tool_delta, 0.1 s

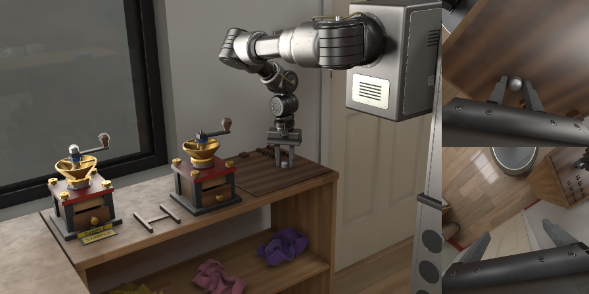R 531 307 1769, 0 100 0, -98 0 -20, 110. L 188 653 1583, 0 100 0, -94 0 33, 35. Base. Camera 674, -2 35 94, 100 5 0

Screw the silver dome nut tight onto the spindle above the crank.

L500500500500500500465 B500500500
